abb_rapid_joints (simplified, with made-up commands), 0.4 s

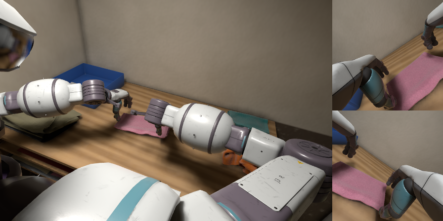R joints 93 39 -93 118 24 -76 85, 697 -27 84, 23 1 -97, 97 6 23, 74, tips 22 11 153, 30 105 155, 6 106 154. L joints 66 53 -59 121 23 -73 64, 701 190 86, 23 0 -97, -97 0 -23, 75, tips 21 -10 153, 30 -106 154, 6 -105 154. Torso joints 516. Base. Camera 16 -247 683, 77 24 -58, 35 -93 9
T_ROB_R: MoveAbsJ [93.1,38.9,-92.9,117.8,23.8,-76.3,85.2], v10, fine, tool0;
T_ROB_R: g_MoveTo 74.2;
T_ROB_R: Set_thumb [21.6,10.9,152.8];
T_ROB_R: Set_index [30.0,105.1,154.6];
T_ROB_R: Set_middle [5.6,105.9,154.3];
T_ROB_L: MoveAbsJ [65.6,52.8,-59.4,120.9,22.9,-72.9,63.7], v10, fine, tool0;
T_ROB_L: g_MoveTo 74.8;
T_ROB_L: Set_thumb [21.3,-10.4,153.5];
T_ROB_L: Set_index [30.1,-105.8,154.3];
T_ROB_L: Set_middle [5.9,-105.4,154.1];
Set_torso [515.9];
Set_base [0.0,0.0,0.0];

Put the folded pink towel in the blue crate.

T_ROB_R: MoveAbsJ [95.0,37.6,-92.9,110.8,34.2,-68.5,75.8], v80, fine, tool0;
T_ROB_R: g_MoveTo 74.7;
T_ROB_R: Set_thumb [21.8,10.5,152.8];
T_ROB_R: Set_middle [5.7,106.2,154.3];
T_ROB_L: MoveAbsJ [67.7,49.8,-59.6,117.3,28.0,-79.6,64.2], v40, fine, tool0;
T_ROB_L: g_MoveTo 75.3;
T_ROB_L: Set_thumb [21.5,-10.0,153.5];
T_ROB_L: Set_index [30.0,-106.0,154.3];
T_ROB_L: Set_middle [5.9,-105.7,154.2];
Set_torso [516.7];
Set_base [0.0,-0.1,0.0];
